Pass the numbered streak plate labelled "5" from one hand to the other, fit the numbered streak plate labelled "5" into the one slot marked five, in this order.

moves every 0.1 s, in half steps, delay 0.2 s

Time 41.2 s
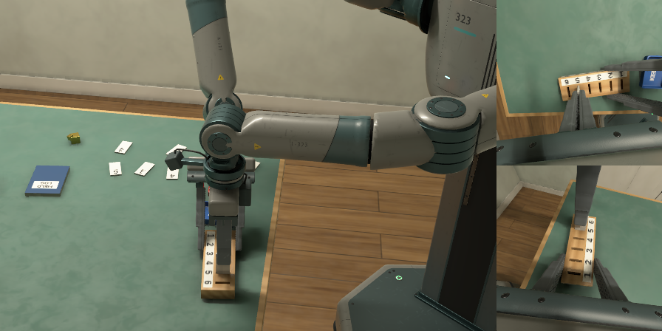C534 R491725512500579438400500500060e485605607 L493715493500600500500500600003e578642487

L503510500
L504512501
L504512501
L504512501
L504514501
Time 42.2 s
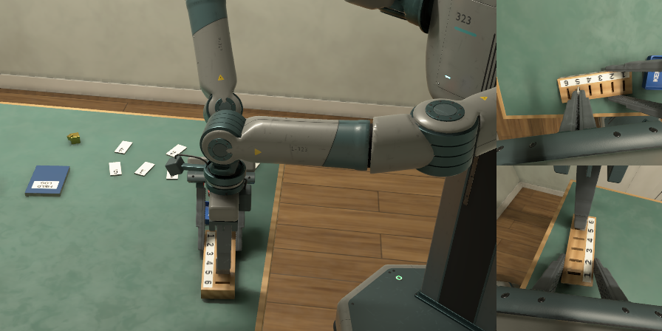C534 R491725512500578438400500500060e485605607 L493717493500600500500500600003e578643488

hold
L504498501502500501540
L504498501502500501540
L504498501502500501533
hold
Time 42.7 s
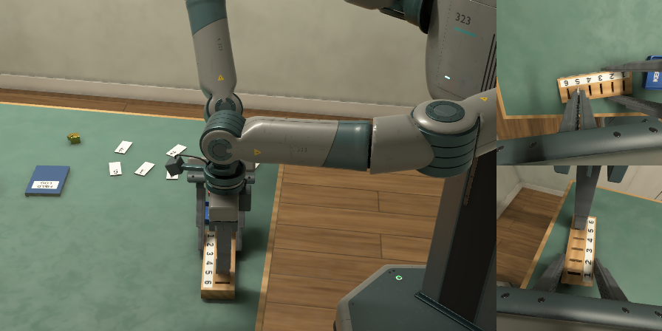C534 R491725512500578438400500500060e485605607 L493717493500600500500500600033e579643487

R502496501 L504490501
L503472500
L507446501
L513418503
L523398506
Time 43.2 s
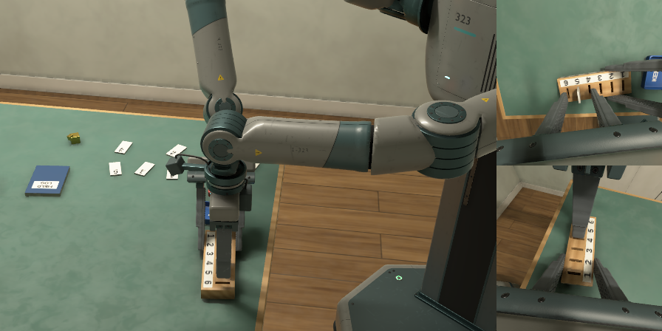C534 R491725512500578438400500500060e485605607 L493715493500600501500499600051e579642486

R503498500e498504499 L538390510e521440465
Re499504494 L547400512
L547420512
L539444509
hold
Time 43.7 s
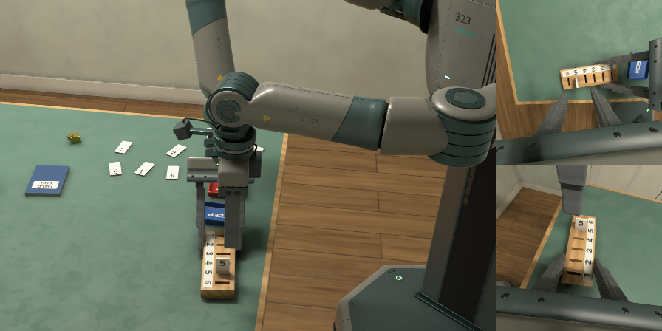C534 R491725512500578438400500500060e485605607 L497699494499600500500500600051e582633480

hold
hold
hold
R495486506500504500500
R487476513500508500500 L504498501
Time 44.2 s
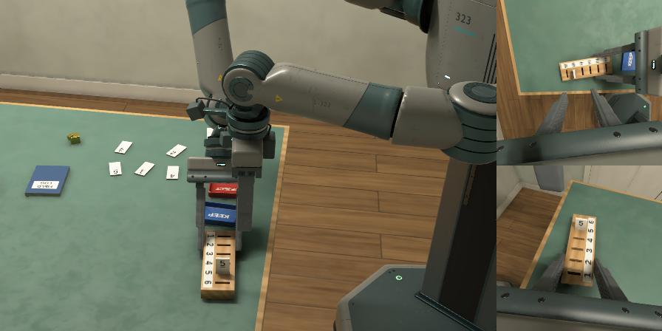C534 R491725512500578438400500500060e485605607 L502692495500600500500500600051e585629476

R474468520500518500500
R466468526500528500500
R454470535500540500500
R447474539500546500500
R441478544500550500500
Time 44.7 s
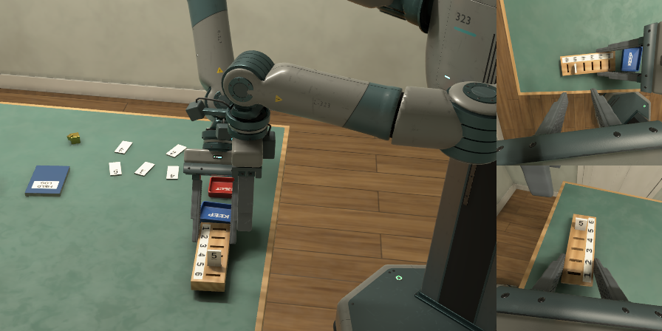C534 R487721515496579438400501508060e486601609 L502692495500600501500499600051e585629476

R439482546502552501500
R438484548500552503500
R438486548500552503500
R438488550499552502500
R438490550500552500500
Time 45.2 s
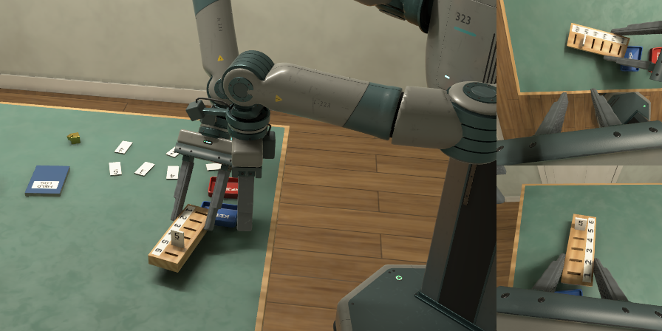C534 R475717524473579444410500544060e487597614 L502692495500600501500499600051e585629476

R440494552500552500500e493516518
R440496552500552500500
R439498553500552500500
R439498553499552502500
R440500552500552503500
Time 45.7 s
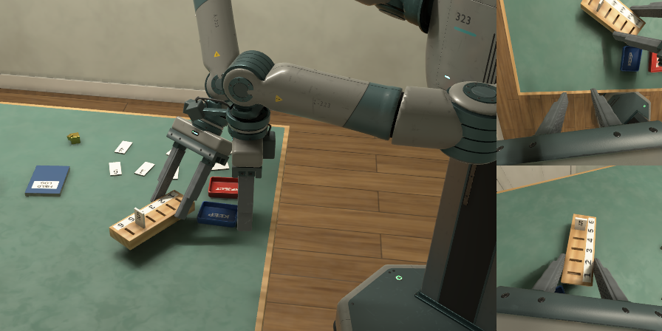C534 R462716534456579457431500572060e486598618 L502692495500600501500499600051e585629476

R443502551500554503500
R444506553502554501500
R446510554500552500500
R452514549500546500500e499514473
R457514543499540502500e497520472
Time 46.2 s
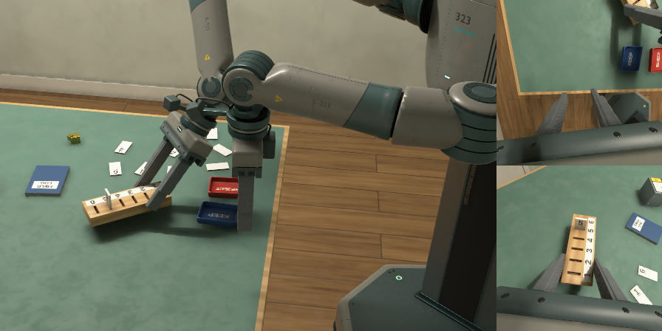C534 R450718544443579476462500592060e485601616 L502692495500600501500499600051e585629476

R465520533500530503500
R473524527502520501500
R483524517
R492518509
R499512504
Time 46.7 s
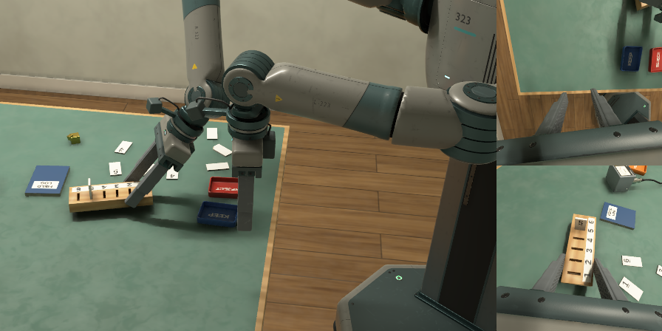C534 R442722551439579490483500599060e485603613 L502692495500600501500499600051e585629476

R502506501499500502500
hold
hold
hold
R503498500501500498529
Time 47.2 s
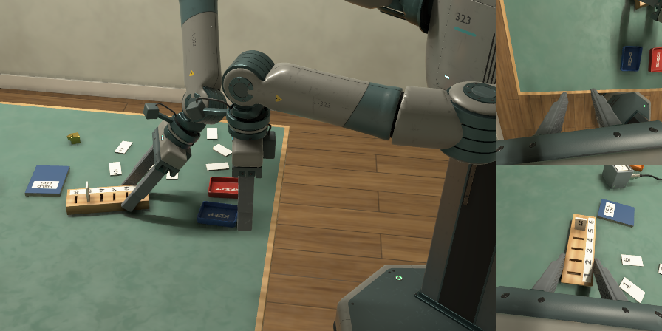C534 R441725552439578491485500599060e484606613 L502692495500600501500499600051e586629476

hold
R503498500
hold
R504494501
R512478502
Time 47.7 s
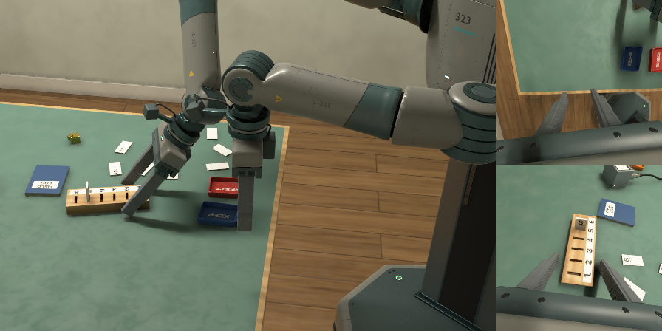C534 R441725552439579491485500599089e484606613 L502692495500600501500499600051e585629476

R520458504
R535430505
R545408508
R551396508e516446544
R549396509e515454548
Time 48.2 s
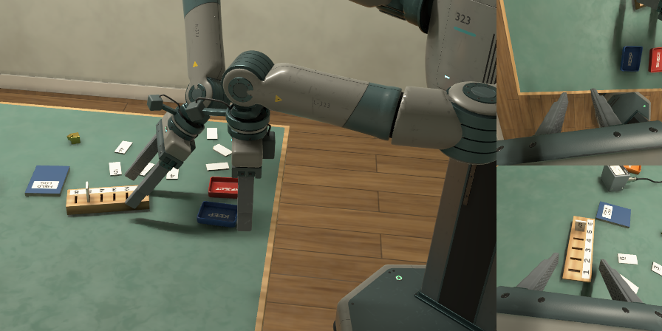C534 R444718553439579491485500599089e485602615 L502692495500600501500499600051e585629476

R541416507
R530436504
R519462502 L503498500
hold
hold
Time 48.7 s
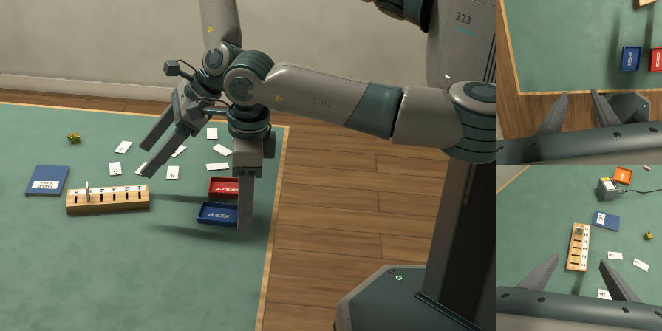C534 R452701554439579491485500599089e488592623 L502692495500600501500499600051e585629476

hold
hold
hold
hold
hold
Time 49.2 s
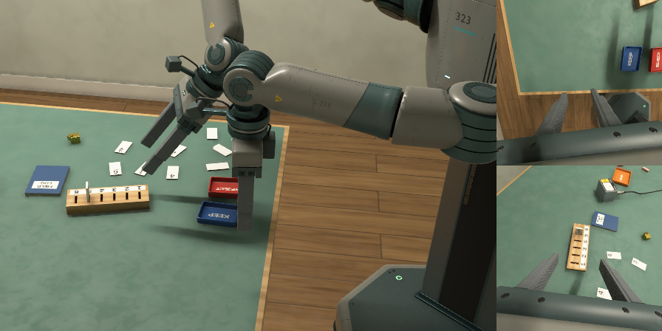C534 R452700554439579491485500599089e489590624 L502692495500600501500499600051e585629476

hold
hold
hold
hold
hold
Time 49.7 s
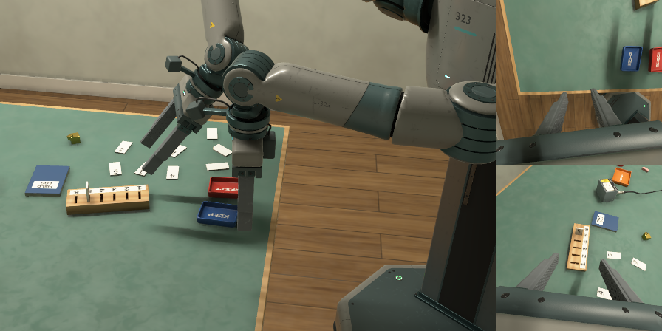C534 R452700554439579491485500599089e489590624 L502692495500600501500499600051e585629476

done
